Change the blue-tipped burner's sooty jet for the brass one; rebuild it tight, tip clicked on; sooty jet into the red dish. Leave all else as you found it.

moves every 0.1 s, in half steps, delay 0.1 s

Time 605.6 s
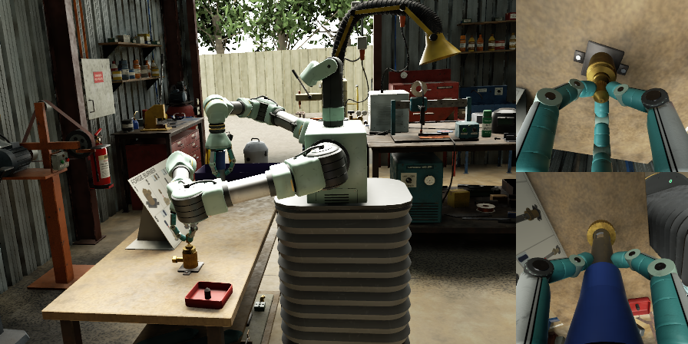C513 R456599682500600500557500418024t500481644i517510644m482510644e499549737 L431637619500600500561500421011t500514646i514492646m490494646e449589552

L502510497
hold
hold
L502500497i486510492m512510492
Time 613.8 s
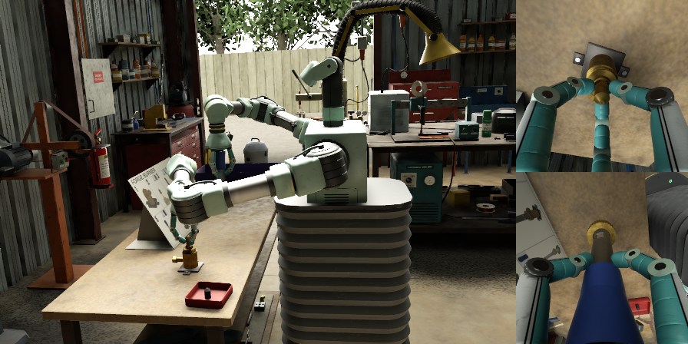C513 R456599682500600500557500418024t500481644i518510644m483510644e499549737 L431639620500600500561500421018t500518646i517492646m487493645e449589552

L501496498500506500500t500501500i496502501
L501496498500508500500t500501500
L501496498500514500500t500498499i499500499
L502498497502526501500t500492497i494503496m506504497
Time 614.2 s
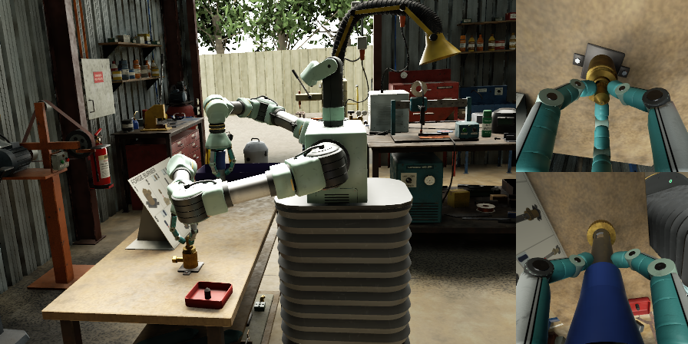C513 R456599682500600500557500418024t500481644i518510644m483510644e499549737 L431639620500600500559500419017t500516647i513492647m485491646e449589552

L502498497502562501500t500490496i492505494m509505496
L502496497502598501500m508505496
L501496498500622500500t500491496i491507495m509505496
L501496498500630500500t500489495i489508494m511506494
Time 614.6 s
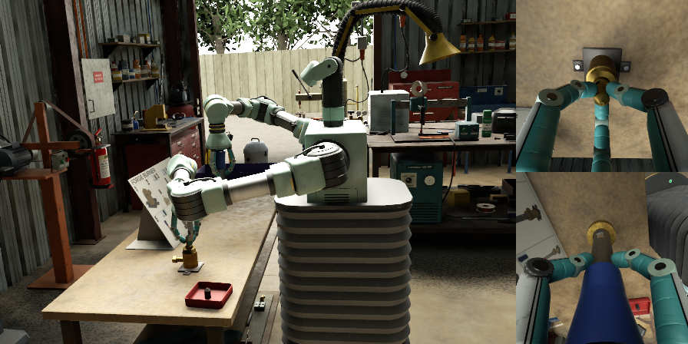C513 R456599682500600500557500418024t500481644i518510644m483510644e499549737 L432640620500600500529500404013t500514646i512492646m487492645e449587552

L501496498500634500500t500488494i487509492m513507493
L501496498502634501500t500486493i485509491m514508492e497474501
L501496498502634501500t500485492i483511489m516509490
L501496498502634501500t500484491m517510489
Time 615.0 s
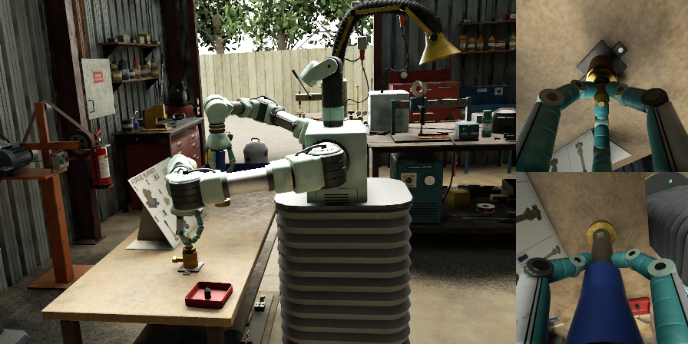C513 R456599682500600500557500418024t500481644i518510644m483510644e499549737 L431640620500600500450500413012t500514646i512493646m488493645e448580551

L501494498500634500500
L503494499500634500500t500485492
L504494498500632500500
L504494498500632500500
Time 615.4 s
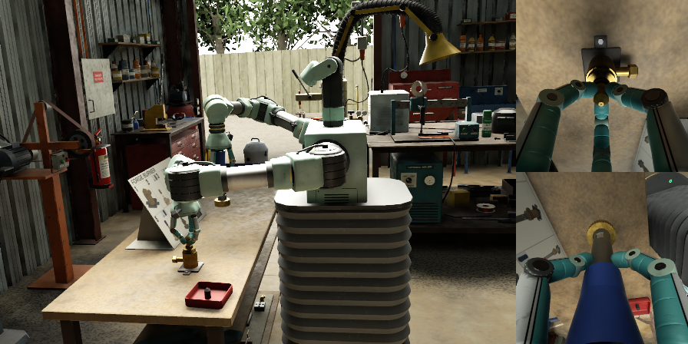C513 R456599682500600500557500418024t500481644i518510644m483510644e499549737 L431640620500600500402500478011t500513646i512493646m488492645e448575552

L504494498500634500500
L504494498500634500500
L502494497503634499500
L502494497503634499500
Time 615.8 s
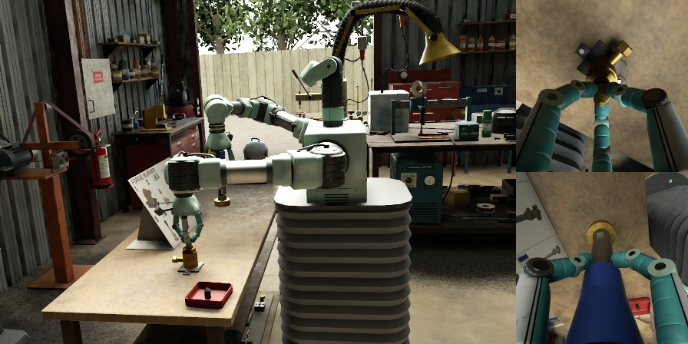C513 R455599682500600500557500418024t500481644i518510644m483510644e499549737 L431640620500600499418500557011t500513646i512493646m488492645e448569552

L502494497500634500500
L502494497500634500500m518509489
L502494497500632500500
L502494497502632501500
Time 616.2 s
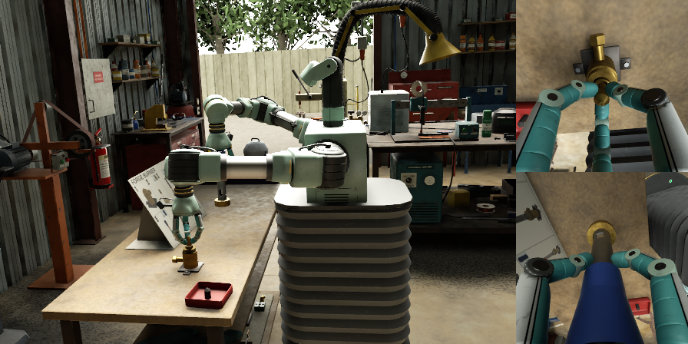C513 R456599682500600500557500418024t500481644i518510644m483510644e499549737 L431640620500600500486500599011t500513646i512493646m488493645e448564553

L502494497502634501500
L502494497502634501500
L500494496500634500500
L500494496500634500500i484511490
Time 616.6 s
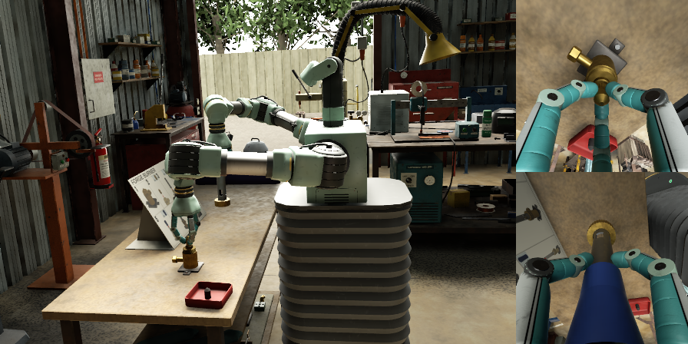C513 R456599682500600500557500418024t500481644i518510644m483510644e499549737 L431640620500600500563500578011t500513646i512493646m488493645e448561554

L500494496500634500500
L500494496500634500500
L499494497502634501500
L499494497502626501500
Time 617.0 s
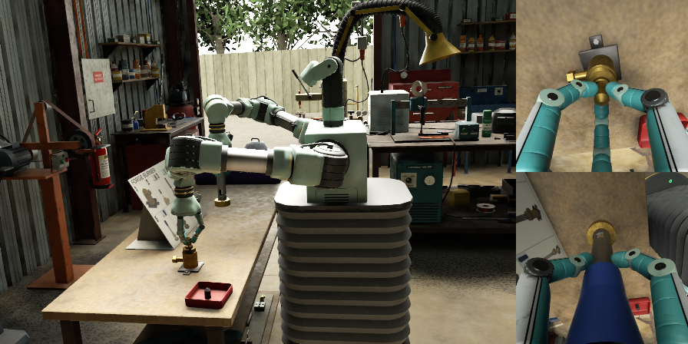C513 R456599682500600500557500418024t500481644i518510644m483510644e499549737 L432640620500600500600500506011t500514646i512493646m488493645e448558555

L501494498502588501500
hold
hold
hold
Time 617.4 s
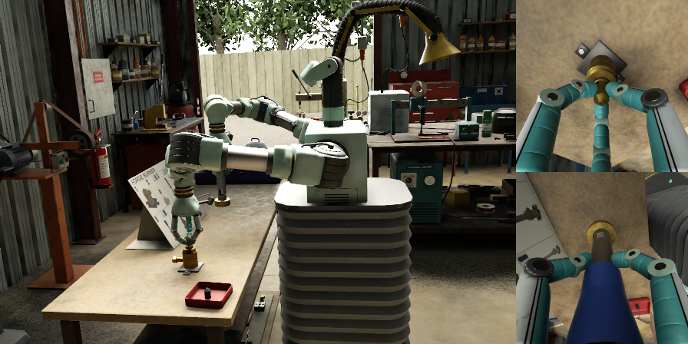C513 R456599682500600500557500418024t500481644i518510644m483510644e499549736 L432640620500600500587500450011t500513646i512493646m488492645e449556556

hold
L501494498499498502500t500492496i492506495m509504495
L501496498499494502500t500501500i499500500m501500500
L501496498500490500500t500501500i501499500m499499500
L501496498500478500500t500502500i502498500m498499500
